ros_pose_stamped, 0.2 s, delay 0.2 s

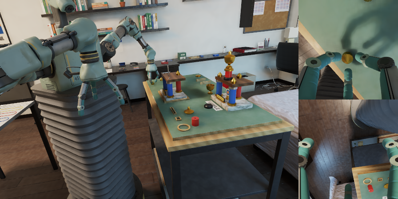R 354 -146 233, 0 0 -100, 0 100 0, 142, tips 0 -82 147, 71 41 147, -71 41 147. L 48 696 49, 0 0 -100, 77 64 0, 34, tips 0 25 147, 21 -12 147, -23 -13 146. Base. Camera 845 -537 463, -53 76 -37, 84 53 -10
right_pose: {position: {x: 0.3543, y: -0.1462, z: 0.2334}, orientation: {x: -0.001, y: -1.000, z: 0.000, w: 0.001}}
right_gripper: {position: 0.1421}
right_thumb: {thumb_x: 0.0000, thumb_y: -0.0818, thumb_z: 0.1467}
right_index: {index_x: 0.0707, index_y: 0.0408, index_z: 0.1467}
right_middle: {middle_x: -0.0707, middle_y: 0.0408, middle_z: 0.1467}
left_pose: {position: {x: 0.0480, y: 0.6956, z: 0.0492}, orientation: {x: -0.425, y: -0.905, z: -0.001, w: 0.001}}
left_gripper: {position: 0.0343}
left_thumb: {thumb_x: 0.0000, thumb_y: 0.0249, thumb_z: 0.1465}
left_index: {index_x: 0.0210, index_y: -0.0121, index_z: 0.1469}
left_middle: {middle_x: -0.0227, middle_y: -0.0133, middle_z: 0.1464}
base: {forward: 0.0000, left: 0.0000, turn_left: 0.000}

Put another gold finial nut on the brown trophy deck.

right_pose: {position: {x: 0.3544, y: -0.1466, z: 0.2333}, orientation: {x: -0.001, y: -1.000, z: -0.001, w: 0.001}}
left_pose: {position: {x: 0.0476, y: 0.6950, z: 0.0349}, orientation: {x: -0.425, y: -0.905, z: -0.002, w: 0.002}}
left_gripper: {position: 0.0199}
left_thumb: {thumb_x: 0.0000, thumb_y: 0.0170, thumb_z: 0.1465}
left_index: {index_x: 0.0133, index_y: -0.0076, index_z: 0.1469}
left_middle: {middle_x: -0.0168, middle_y: -0.0099, middle_z: 0.1464}
base: {forward: 0.0000, left: 0.0001, turn_left: 0.000}
